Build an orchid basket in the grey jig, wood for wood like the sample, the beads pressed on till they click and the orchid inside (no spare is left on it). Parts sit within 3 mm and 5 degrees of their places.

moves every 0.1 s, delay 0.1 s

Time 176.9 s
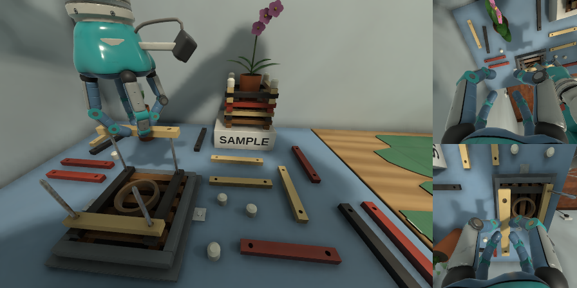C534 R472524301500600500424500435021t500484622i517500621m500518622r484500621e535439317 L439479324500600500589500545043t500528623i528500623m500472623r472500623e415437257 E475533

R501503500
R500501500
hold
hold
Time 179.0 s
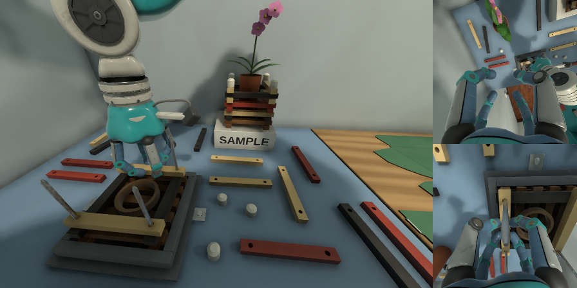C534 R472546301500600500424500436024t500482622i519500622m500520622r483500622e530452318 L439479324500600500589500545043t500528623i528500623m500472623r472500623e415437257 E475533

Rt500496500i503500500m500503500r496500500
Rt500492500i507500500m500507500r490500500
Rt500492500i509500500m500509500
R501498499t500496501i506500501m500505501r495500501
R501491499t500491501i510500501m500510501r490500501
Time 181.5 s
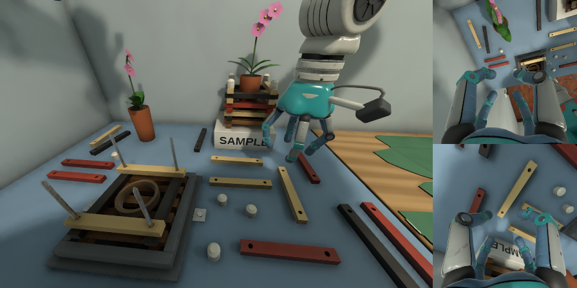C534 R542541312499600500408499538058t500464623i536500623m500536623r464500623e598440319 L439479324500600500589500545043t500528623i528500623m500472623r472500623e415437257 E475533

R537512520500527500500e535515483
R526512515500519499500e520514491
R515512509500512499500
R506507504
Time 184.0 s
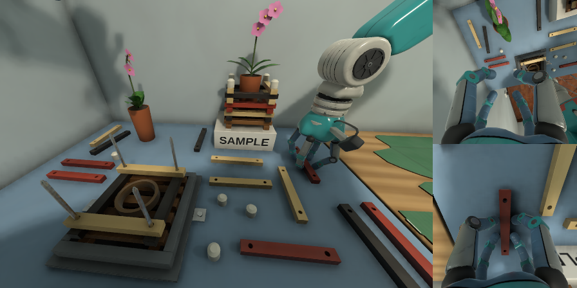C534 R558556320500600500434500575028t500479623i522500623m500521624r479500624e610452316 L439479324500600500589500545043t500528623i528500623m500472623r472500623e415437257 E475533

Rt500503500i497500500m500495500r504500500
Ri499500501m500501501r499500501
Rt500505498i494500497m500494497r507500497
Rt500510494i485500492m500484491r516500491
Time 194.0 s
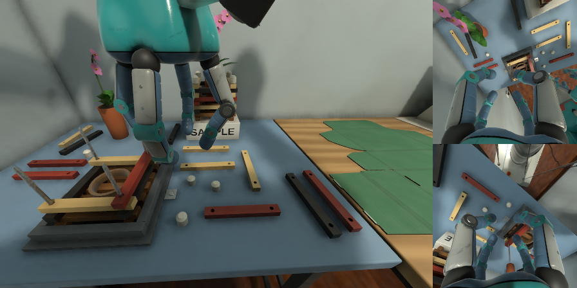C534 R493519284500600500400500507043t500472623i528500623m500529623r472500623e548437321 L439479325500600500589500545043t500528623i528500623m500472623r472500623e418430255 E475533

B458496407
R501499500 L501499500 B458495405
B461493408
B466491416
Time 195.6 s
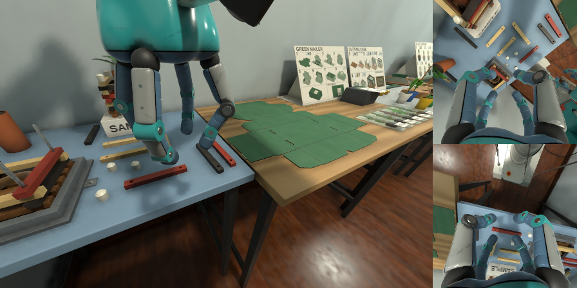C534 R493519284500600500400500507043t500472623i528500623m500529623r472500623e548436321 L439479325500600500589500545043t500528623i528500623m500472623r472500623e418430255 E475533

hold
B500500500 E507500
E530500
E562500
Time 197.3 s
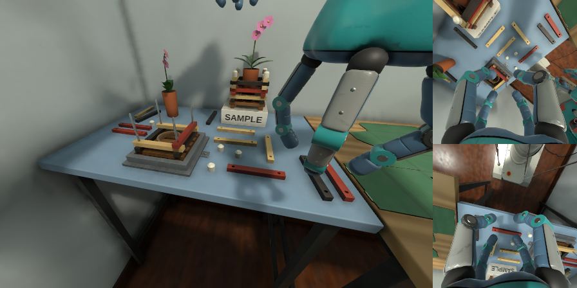C534 R529519279500600500425500566043t500472623i528500623m500529623r472500623e595437275 L511479344500600500598500481043t500528623i528500623m500472623r472500623e452431301 E512533

L506523484500507500500
L508537480500511500500
L509544478500514500500
L509546477500516500500
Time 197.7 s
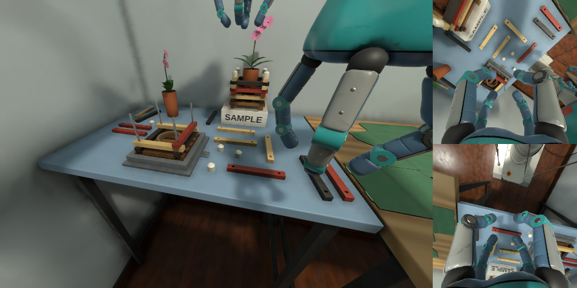C534 R529519279500600500425500566043t500472623i528500623m500529623r472500623e595437275 L514489337500600500595500470043t500528623i528500623m500472623r472500623e450433303 E512533

L509547477500517500500
L510547477500518500500
L510547477500518500500
L510546477500518500500e511520503
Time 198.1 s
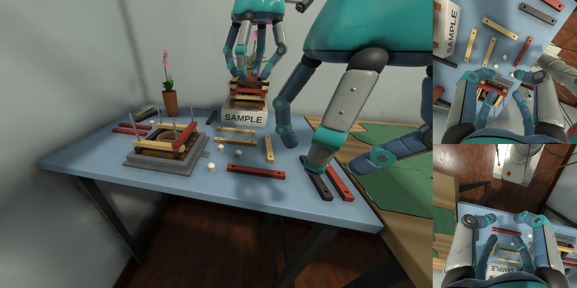C534 R529519279500600500425500566043t500472623i528500623m500529623r472500623e595437275 L518511327500600500584500446043t500528623i528500623m500472623r472500623e450442306 E512533

L509546478500517500500
L509546478500516500500
L508545479500514500500
L507541482500512500500
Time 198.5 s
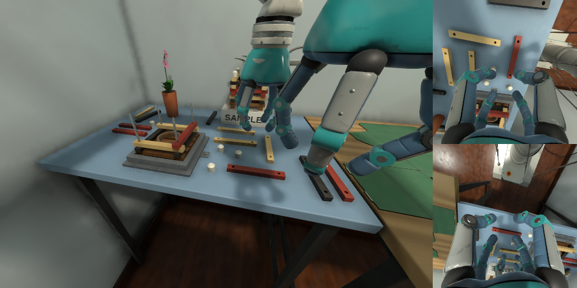C534 R529519279500600500425500566043t500472623i528500623m500529623r472500623e595437275 L523530319500600500570500428043t500528623i528500623m500472623r472500623e456452308 E512533

L505531488500508500500
L502521494500505500500
L500510498
hold
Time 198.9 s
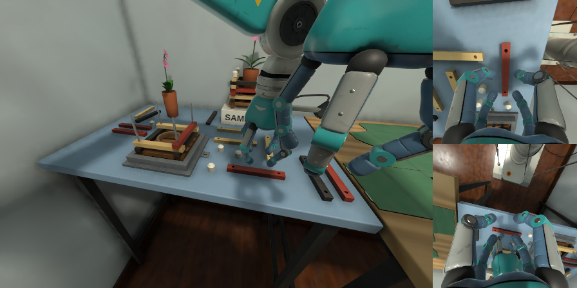C534 R529519279500600500425500566043t500472623i528500623m500529623r472500623e595437275 L525547312500600500557500418043t500528623i528500623m500472623r472500623e460461307 E512533

hold
hold
L498506499
L497514498501500500500
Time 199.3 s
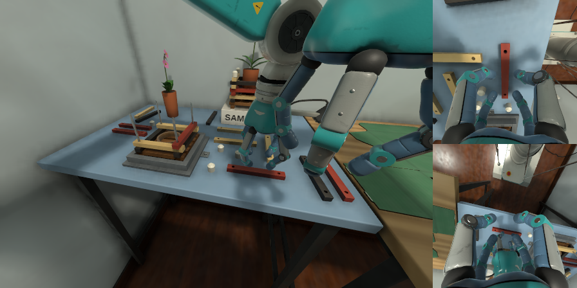C534 R529519279500600500425500566043t500472623i528500623m500529623r472500623e595437275 L525548312500600500556500417043t500528623i528500623m500472623r472500623e460462307 E512533

L498513498
L500508499
L500507500
L500507500
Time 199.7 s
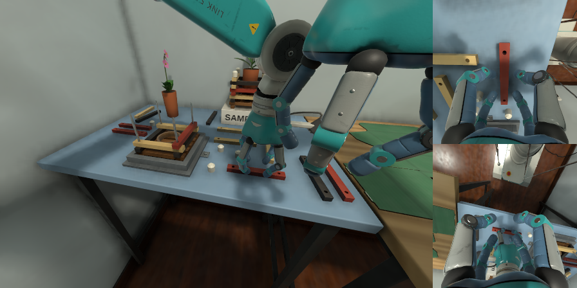C534 R529519279500600500425500566043t500472623i528500623m500529623r472500623e595437275 L525553311500600500556500417043t500528623i528500623m500472623r472500623e461465307 E512533

hold
L499500499
hold
hold
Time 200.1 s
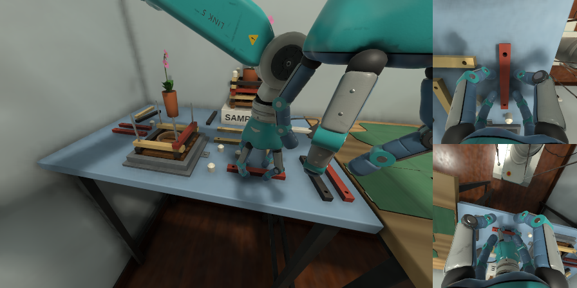C534 R529519279500600500425500566043t500472623i528500623m500529623r472500623e595437275 L525556311500600500556500417043t500528623i528500623m500472623r472500623e461467307 E512533

hold
L500500499
L500501499500501500500
L500502499
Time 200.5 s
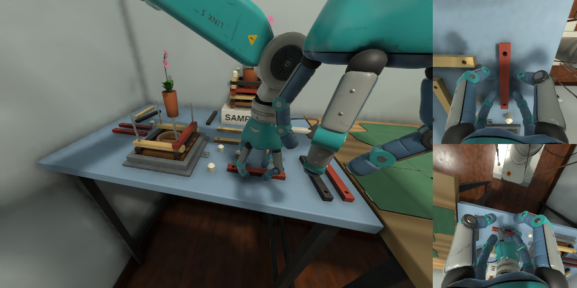C534 R529519279500600500425500566043t500472623i528500623m500529623r472500623e595437275 L525556312500600500556500417043t500528623i528500623m500472623r472500623e461467307 E512533

L500502499
L500502500
L500501500
L500499499
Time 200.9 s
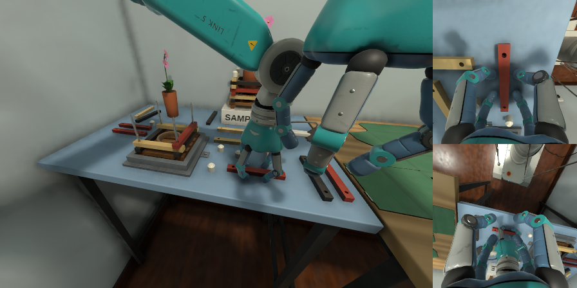C534 R529519279500600500425500566043t500472623i528500623m500529623r472500623e595437275 L525557311500600500556500417043t500528623i528500623m500472623r472500623e462468307 E512533

hold
Lt500501500
hold
hold
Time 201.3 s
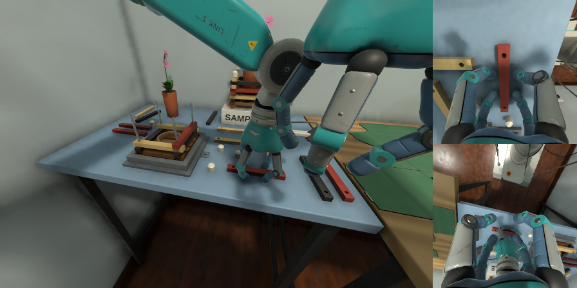C534 R529519279500600500425500566043t500472623i528500623m500529623r472500623e595437275 L525557311500600500556500417043t500528623i528500623m500472623r472500623e462468307 E512533

hold
L500498500t500497500i497500500m500503500r503500500
L500497500500499499500t500489500i489500500m500511500r511500500
Lt500488500
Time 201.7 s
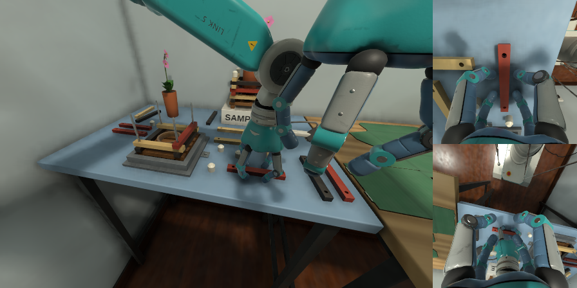C534 R529519279500600500425500566043t500472623i528500623m500529623r472500623e595437275 L525557311500600500556500417043t500528623i528500623m500472623r472500623e462468307 E512533

L500498499500500500500t500498500i498500500m500502500r502500500
Lt500494497i491500496m500509496r509500496
Lt500489494i483500492m500517492r517500492
Lt500485493i478500489m500522489r522500489
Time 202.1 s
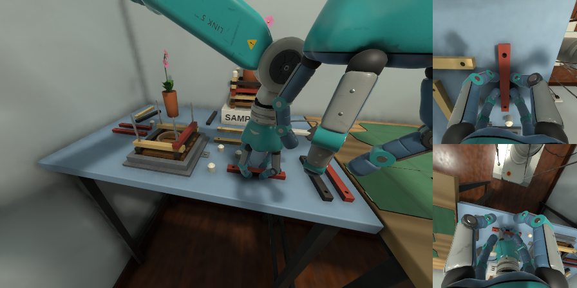C534 R529519279500600500425500566043t500472623i528500623m500529623r472500623e595437275 L525557311500600500556500417026t500519623i520500622m500480622r480500622e461468307 E512533

Li481500490m500519490r519500490
hold
hold
L499494499t500487493
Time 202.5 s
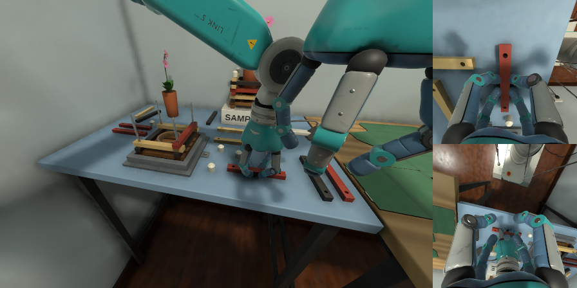C534 R529519279500600500425500566043t500472623i528500623m500529623r472500623e595437275 L525557312500600500556500417021t500517622i517500621m500483622r483500622e461468307 E512533

L499487499500499500500
L494475501500495500500
L487465504500489500500
L479461507500483500500
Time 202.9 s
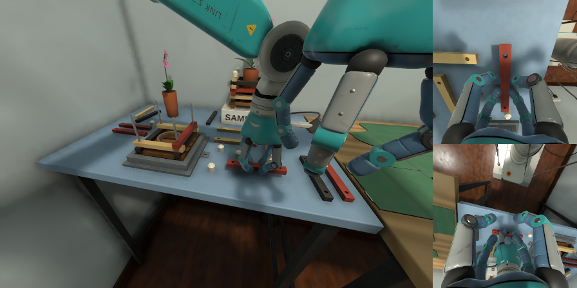C534 R529519279500600500425500566043t500472623i528500623m500529623r472500623e595437275 L524551312500600500559500419020t500517622i517500621m500483622r483500622e459463308 E512533

L472461509500479500500
L467463512499475500500
L464466513499473500500
L462469513500471500500
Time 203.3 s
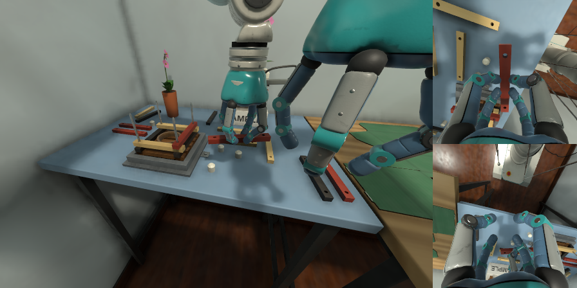C534 R529519279500600500425500566043t500472623i528500623m500529623r472500623e595437275 L512535316500600500581500441020t500517622i517500621m500483622r483500622e446451310 E512533

L461472514500470500500
L460475515500470500500e465480494
L457477516500469500500e462480491
L456481515500471500500
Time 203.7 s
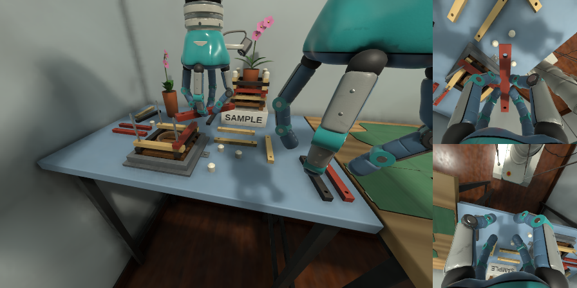C534 R529519279500600500425500566043t500472623i528500623m500529623r472500623e595437275 L494523323501600500599499483020t500517622i517500621m500483622r483500622e429441308 E512533

L455485516499471500500
L454490517500472500500
L454495517500474501500
L457501516500478501500
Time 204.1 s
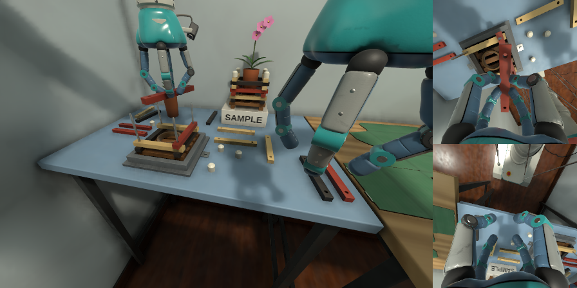C534 R529519279500600500425500566043t500472623i528500623m500529623r472500623e595437275 L474517330501600500596499528020t500517622i517500621m500483622r483500622e412436303 E512533

L462507514500482500500
L474510510500488500500
L484510506500492500500e495503499
L493505502
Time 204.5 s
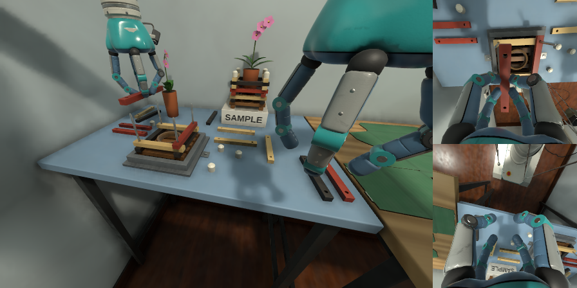C534 R529519279500600500425500566043t500472623i528500623m500529623r472500623e595437275 L458520336501600500585500553020t500517622i517500621m500483622r483500622e401438299 E512533

Li483501491m499518490r519501490
hold
L500499499
hold
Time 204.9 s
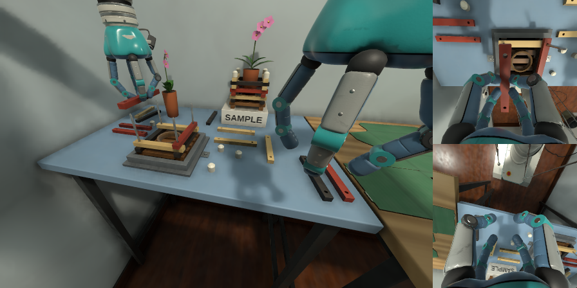C534 R529519279500600500425500566043t500472623i528500623m500529623r472500623e595437275 L456521337501600500583500556020t500517622i517500621m500483622r483500622e401438299 E512533

hold
hold
L500499499
hold
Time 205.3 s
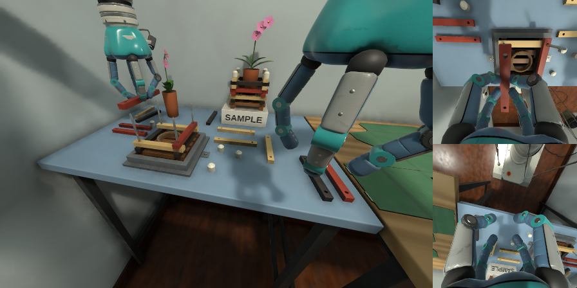C534 R529519279500600500425500566043t500472623i528500623m500529623r472500623e595437275 L456521337501600500583500556020t500517622i517500621m500483622r483500622e401438299 E512533

hold
hold
L500500500
L500502501
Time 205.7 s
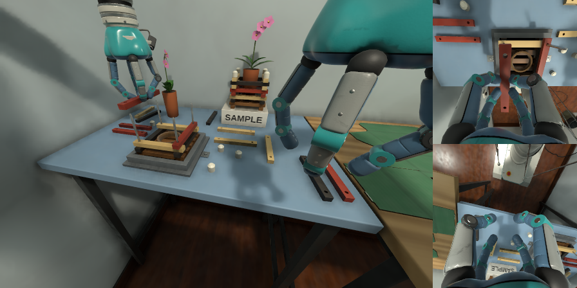C534 R529519279500600500425500566043t500472623i528500623m500529623r472500623e595437275 L456522337500600500583500556020t500517622i517500621m500483622r483500622e401438299 E512533

L499503502
L499503502
L500503501
L500504499
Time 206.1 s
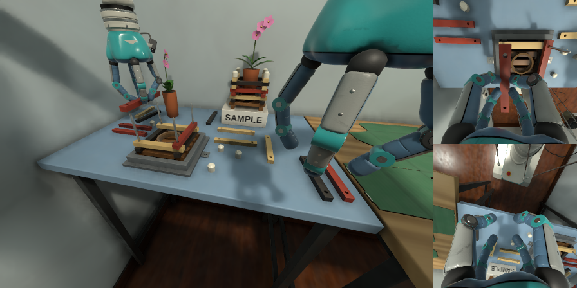C534 R529519279500600500425500566043t500472623i528500623m500529623r472500623e595437275 L456523338500600500583500556020t500517622i517500621m500483622r483500622e401439300 E512533

L500504499
L500504499
L500504499
L500504499
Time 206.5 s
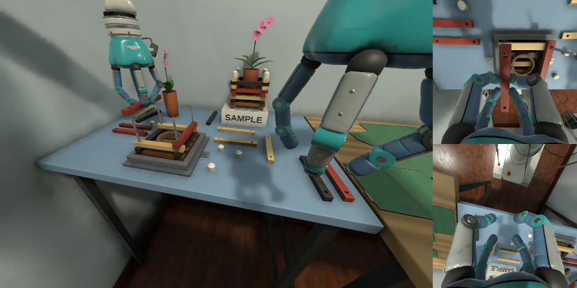C534 R529519279500600500425500566043t500472623i528500623m500529623r472500623e595437275 L456526338500600500583500556020t500517622i517500621m500483622r483500622e402441300 E512533

hold
hold
hold
L500500500i483501491m499518490r519501489
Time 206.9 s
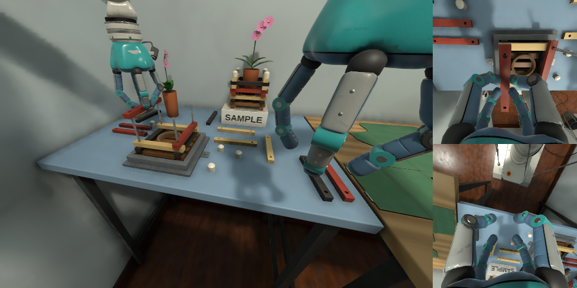C534 R529519279500600500425500566043t500472623i528500623m500529623r472500623e595437275 L456527338500600500583500556020t500517622i517500621m500483622r483500622e402441301 E512533

L500503500i483501491m499518490r519501489
L499514499500500501500i483501491m499518490r519501489
L499525500i483501491m499518490r519501490
L500529500i483501491m499518490r519501490
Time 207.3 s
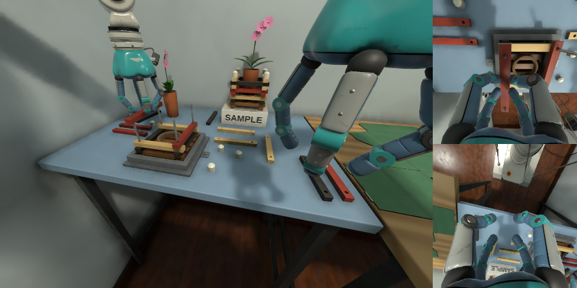C534 R529519279500600500425500566043t500472623i528500623m500529623r472500623e595437275 L456532338500600500583500556020t500517622i517500621m500483622r483500622e403443302 E512533

L500528500i483501491m499518490r519501489
L500518500i483501491m499519490r519501489
L500509500i483501491m499518490r519501489
Li483501491m499519490r519501490
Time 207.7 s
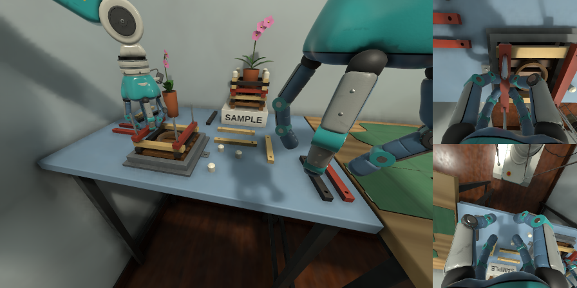C534 R529519279500600500425500566043t500472623i528500623m500529623r472500623e595437275 L456542338500600499583501556020t500517622i517500621m500483622r483500622e405449304 E512533

Li483501491m499519490r519501490
Li483501491m499519490r519501490
Li483501491m498519489r519501489
L500499500t500490495i487501494m499514493r515501493
Lt500497498i495500498m500505498r505500498
L500500500t500501500i501500500m500499500r499500500
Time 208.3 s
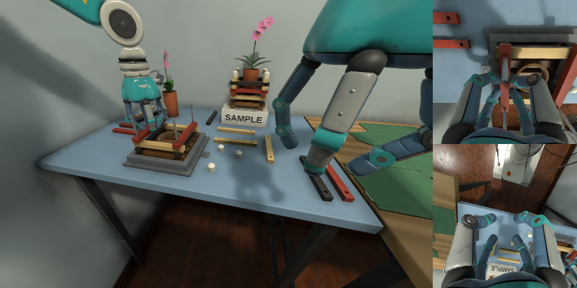C534 R529519279500600500425500566043t500472623i528500623m500529623r472500623e595437275 L456543338500600499583501556021t500517622i517500621m500483622r483500622e405450304 E512533

Lt500502500i502500500m500498500r498500500
Lt500503500i503500500m500497500r497500500
L500499499t500504500i504500500m500496500r496500500
Lt500508500i509500500m500492500r492500500
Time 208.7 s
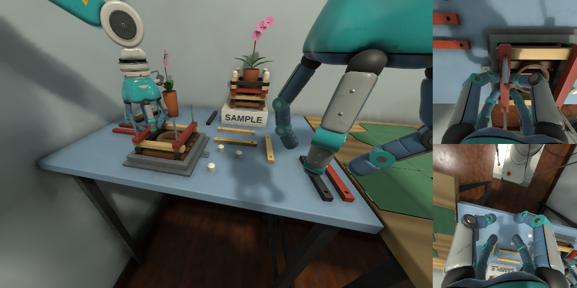C534 R529519279500600500425500566043t500472623i528500623m500529623r472500623e595437275 L456543338500600500583500556026t500520622i520500622m500480622r480500622e405450304 E512533

Lt500507501i508500501m500493501r493500501
Le502497500
Lm500497501r497500501e507490500
Le511485500
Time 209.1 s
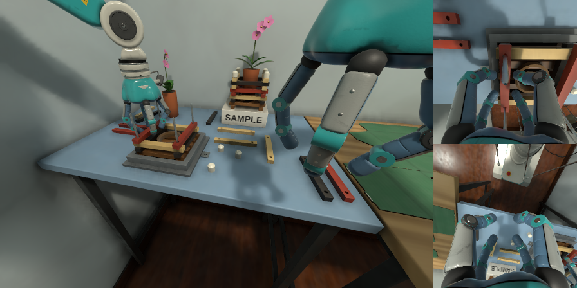C534 R529519279500600500425500566043t500472623i528500623m500529623r472500623e595437275 L456543338500600500583500556041t500528623i527500623m500473623r473500623e405449304 E512533

Lt500501500e514483500
Le516483500
Le516485500
hold
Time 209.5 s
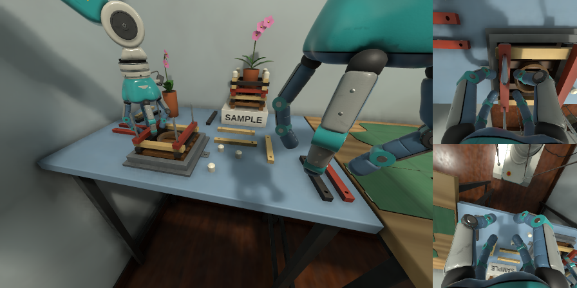C534 R529519279500600500425500566043t500472623i528500623m500529623r472500623e595437275 L456543338500600499583501556043t500529623i528500623m500472623r472500623e411442305 E512533

hold
hold
hold
hold
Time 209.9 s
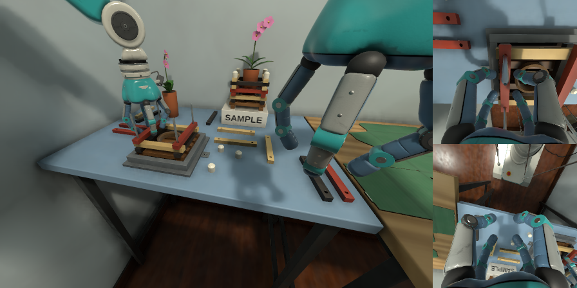C534 R529520279500600500425500566043t500472623i528500623m500529623r472500623e595437275 L456543338500600499583501556044t500529623i528500623m500472623r472500623e414440305 E512533

L500491499
L500483499e490495495
L500474499e488492493
L498468500500498500500
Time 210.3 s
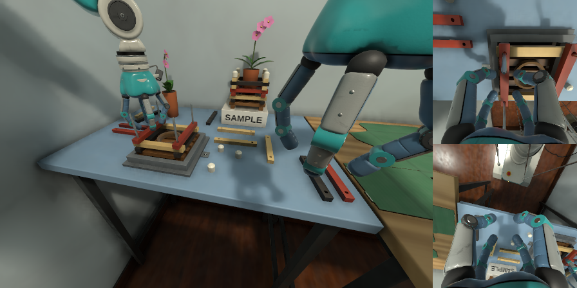C534 R529519279500600500425500566043t500472623i528500623m500529623r472500623e595437275 L456540338500600500583500556044t500529623i528500623m500472623r472500623e412439304 E512533

L492465505500489500500
L484467510500479500500
L476481516500472500500
L472497520500468500500e485509498
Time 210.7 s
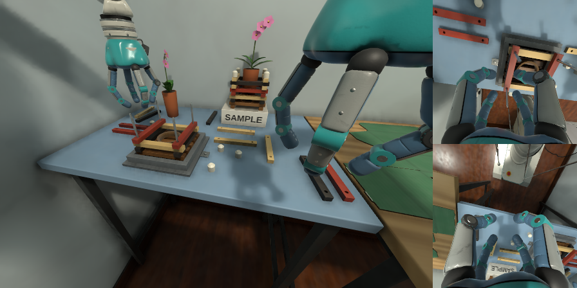C534 R529519279500600500425500566043t500472623i528500623m500529623r472500623e595437275 L453526341500600500573500569044t500529623i528500623m500472623r472500623e406433299 E512533

L472507520500466500500e488513501
L473511518500466500500e493512502
L476514517500466500500e493516503
L478516516501466500500e495518505
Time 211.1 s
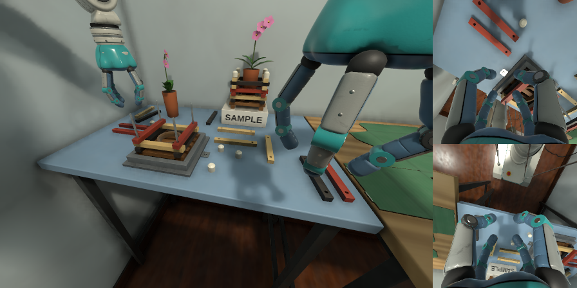C534 R529519279500600500425500566043t500472623i528500623m500529623r472500623e595437275 L439529350500600499523501597044t500529623i528500623m500472623r472500623e402437299 E512533

L478519515501467500500e499515505
L479522514500467500500
L482524513500468500500
L485526511501471500500e501524508
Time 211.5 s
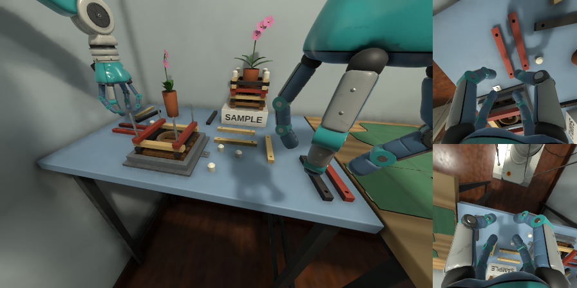C534 R529519279500600500425500566043t500472623i528500623m500529623r472500623e595437275 L429538357500600499473501596044t500529623i528500623m500472623r472500623e401445301 E512533

L490524507501479500500
L494518503500487500500
L498508501500494500500
hold
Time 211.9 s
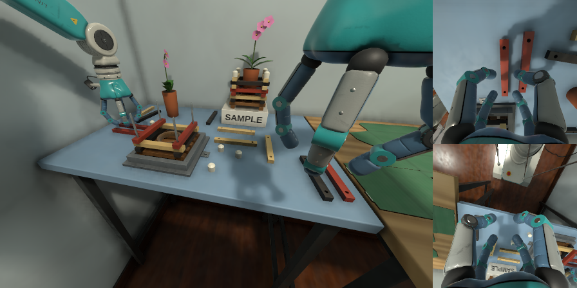C534 R529519279500600500425500566043t500472623i528500623m500529623r472500623e595437275 L426548359500600499447501585044t500529623i528500623m500472623r472500623e402453304 E512533

hold
hold
L497507499
L495515499
L497517499
